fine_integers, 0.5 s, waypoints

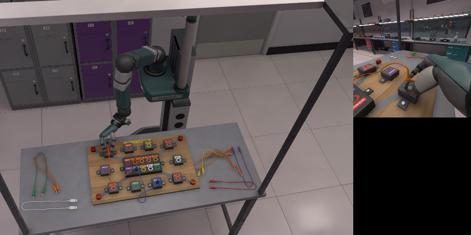R 393 400 60, 5 71 -70, 97 14 21, 8, tips 17 31 124, 16 63 125, 7 45 66. Base. Camera 459 1627 1846, -22 -60 -77, -97 22 10
39253,40020,6023,-15850,-20074,-8812,800,1721,3083,12356,1555,6315,12521,681,4453,6564,0,0,0

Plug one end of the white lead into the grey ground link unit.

39081,37661,15562,-16044,-21570,-7908,1968,1512,2261,12421,1459,7082,12522,627,4337,7409,-4,0,-1
